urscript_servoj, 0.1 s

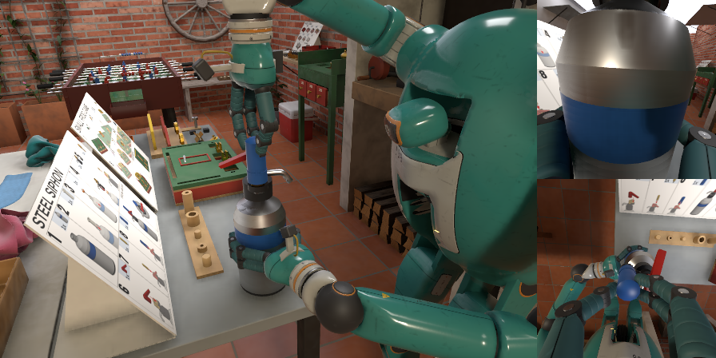R joints 125 30 -90 73 119 -88 146, 470 39 309, 1 -1 -100, 18 -98 1, 20, tips 0 -18 144, 12 19 146, -12 18 146. L joints 24 20 -22 93 -74 44 -169, 466 -28 96, 30 -96 0, -96 -30 0, 73, tips 0 45 145, 12 -45 146, -12 -45 146. Torso joints 478. Base. Camera 592 561 501, -23 -87 -43, -96 28 -4
servoj([2.1754, 0.5238, -1.5623, 1.2699, 2.0702, -1.5297, 2.5441]) # right
rq_move(215) # right
set_thumb([0.000, -0.018, 0.144]) # right
set_index([0.012, 0.019, 0.146]) # right
set_middle([-0.012, 0.018, 0.146]) # right
servoj([0.4201, 0.3441, -0.3815, 1.6194, -1.2995, 0.7766, -2.9419]) # left
rq_move(108) # left
set_thumb([0.000, 0.045, 0.145]) # left
set_index([0.012, -0.045, 0.146]) # left
set_middle([-0.012, -0.045, 0.146]) # left
set_torso([0.478])
set_base([0.000, 0.000, 0.0000])

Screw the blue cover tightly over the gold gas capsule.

servoj([2.2129, 0.5250, -1.6214, 1.2703, 2.1176, -1.4967, 2.8861]) # right
rq_move(244) # right
set_thumb([0.000, 0.005, 0.134]) # right
set_index([0.012, 0.001, 0.139]) # right
set_middle([-0.012, 0.000, 0.139]) # right
servoj([0.4195, 0.3463, -0.3823, 1.6261, -1.3038, 0.7708, -2.9357]) # left
rq_move(138) # left
set_thumb([0.000, 0.019, 0.141]) # left
set_index([0.012, -0.020, 0.142]) # left
set_middle([-0.012, -0.020, 0.142]) # left
